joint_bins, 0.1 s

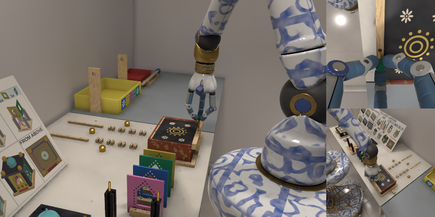R joints 7 19 -27 126 15 37 -31, 369 -185 910, 1 0 -100, 97 -22 1, 9, tips 0 -11 146, 10 6 146, -13 7 146. Torso joints 528. Base. Camera 38 641 1273, 46 -81 -36, -86 -51 4

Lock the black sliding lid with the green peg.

128 128 129 130 129 124 127 0 128 128 128 128 128 128 128 128 128 128 128 128 128
